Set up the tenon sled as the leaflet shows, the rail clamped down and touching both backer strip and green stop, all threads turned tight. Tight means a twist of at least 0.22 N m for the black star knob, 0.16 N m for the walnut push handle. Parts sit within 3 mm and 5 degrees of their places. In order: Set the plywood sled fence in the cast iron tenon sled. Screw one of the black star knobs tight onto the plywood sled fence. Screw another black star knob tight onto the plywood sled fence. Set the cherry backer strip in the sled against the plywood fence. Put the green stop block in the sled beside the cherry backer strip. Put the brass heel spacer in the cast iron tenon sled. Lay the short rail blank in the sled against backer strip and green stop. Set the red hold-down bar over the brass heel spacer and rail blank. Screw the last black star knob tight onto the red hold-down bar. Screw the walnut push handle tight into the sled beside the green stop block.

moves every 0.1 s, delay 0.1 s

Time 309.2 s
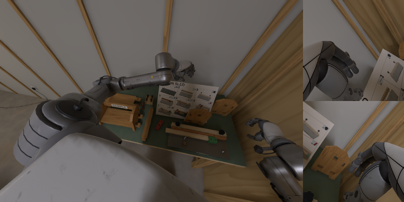C551 R623628303516593534533462587041t514522634i526579635m507579635r489543571e616614179 L553598379536592518418540459032t515473634i525425635m507426635r489425631e432594354 E533551

L509491506500506499500
L504496502500503499500
hold
hold
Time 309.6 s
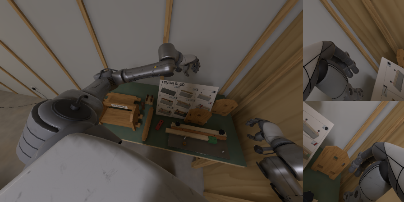C551 R623628303516593534533462587041t514522634i526579635m507579635r489543571e616614179 L556595381538591515415541466032t515473634i525425635m507426635r489425631e433590356 E533551

hold
hold
hold
L500501498
hold
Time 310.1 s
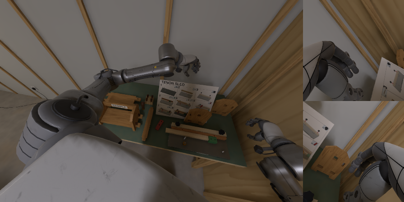C551 R624628303516593534533462587041t514522634i526579635m507579635r489543571e616614179 L557596381538591515415541466032t515473634i525425635m507426635r489425631e434591355 E533551

hold
hold
B500502502
B500508507
B500517515
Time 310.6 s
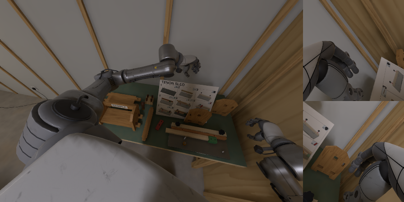C551 R623628303516593534533462587041t514522634i526579635m507579635r489543571e615614180 L557596381538591515415541466032t515473634i525425635m507426635r489425631e432591356 E533551

B500527524
B499535533
B499543540
B498550546
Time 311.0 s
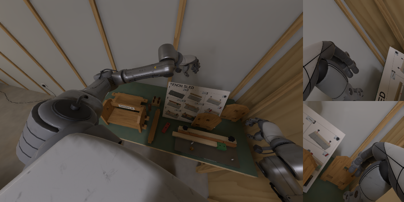C551 R623628304516593534533462587041t514522634i526579635m507579635r489543571e614614183 L556596381537591516415541465032t515473634i525425635m507426635r489425631e428591356 E533551

B498557552
B497562557
B497566561
L497499500 B496569564
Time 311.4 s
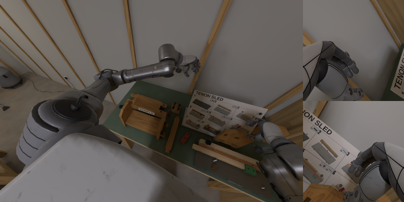C551 R623628303516593534533462587041t514522634i526579635m507579635r489543571e613614184 L556596381537591515415541466032t515473634i525425635m507426635r489425631e426591356 E533551

B496571566
B496571566
B497570565
B497568563
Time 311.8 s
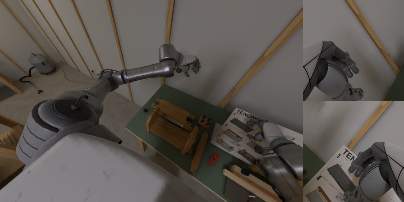C552 R623628303516593534533463587041t514522634i526579635m507579635r489543571e614614183 L557596380538591515415541466032t515473634i525425635m507426635r489425631e427591355 E533551

B497565560
B497560555
B498555550
B498548545
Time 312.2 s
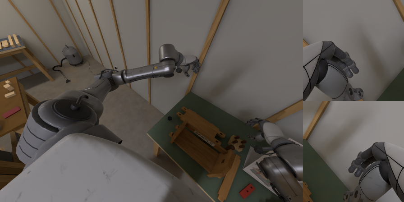C552 R624628303516593534533463587041t514522634i526579635m507579635r489543571e615614182 L557596380538591515415541466032t515473634i525425635m507426635r489425631e429591355 E533551

B499540538
B499533531
B500524522
B500514513
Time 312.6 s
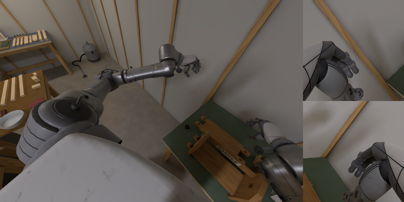C552 R624627303517593534533463587041t514522634i526579635m507579635r489543571e617614179 L557596380538591515416541466032t515473634i525425635m507426635r489425631e433591355 E533551

hold
hold
hold
hold
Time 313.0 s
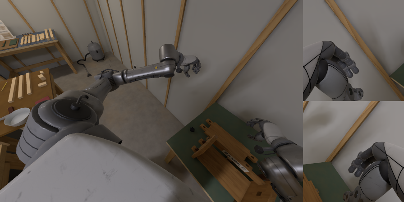C551 R624628303516593534533462587041t514522634i526579635m507579635r489543571e616614179 L557596381538591515415541466032t515473634i525425635m507426635r489425631e434591355 E533551

hold
hold
E494500
E477499
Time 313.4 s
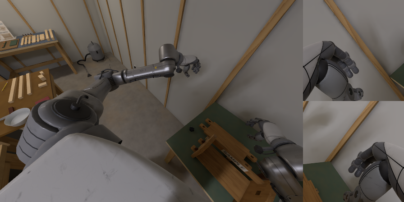C551 R624628303516593534533462587041t514522634i526579635m507579635r489543571e617614179 L557596381538591515415541466032t515473634i525425635m507426635r489425631e434591355 E533551

E452498
E423496
E395495
E371494
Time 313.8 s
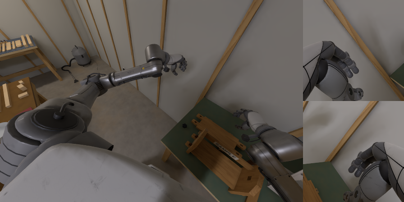C551 R605628329509593537513462592041t514522634i526579635m507579635r489543571e625614206 L523596390533591523425541448032t515473634i525425635m507426635r489425631e408591339 E521551

E352493
E337492
E328492
E326492
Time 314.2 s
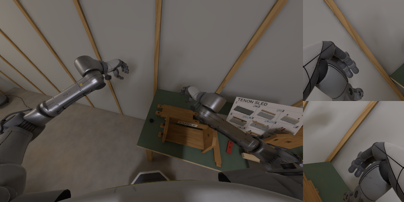C549 R526628375485593535456462582041t514522634i526579635m507579635r489543571e614615288 L423596376513591539470541414032t515473634i525425635m507426635r489425631e361592267 E484549

E332492
E342493
E359493
E380494
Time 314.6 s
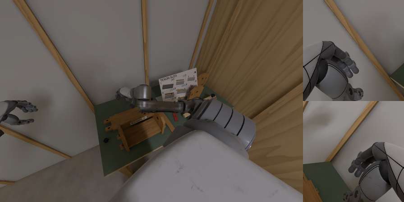C547 R423629359466593516413462533041t514522634i526579635m507579635r489543571e547616352 L346597293485591538534541415032t515473634i525425635m507426635r489425631e371592169 E443547

E407496
E437497
hold
hold
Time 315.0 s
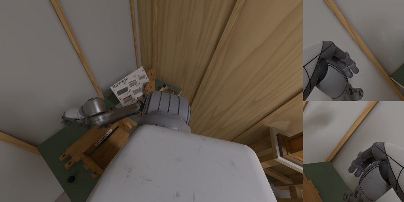C546 R380629321462593502407462497041t514522634i526579635m507579635r489543571e497616362 L333598230471591529564541435032t515473634i525425635m507426635r489425631e403593126 E421546

hold
hold
hold
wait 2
R504500504501498500500
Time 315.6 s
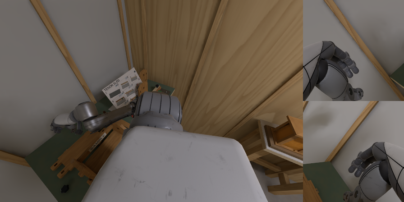C546 R377630318462593501408462494041t514522634i526579635m507579635r489543571e493616362 L333598225471591528566541437032t515473634i525425635m507426635r489425631e407593123 E419546

R507502510502496500500
R514506519503494499500
R521510529504492499500
R529515538505492499500
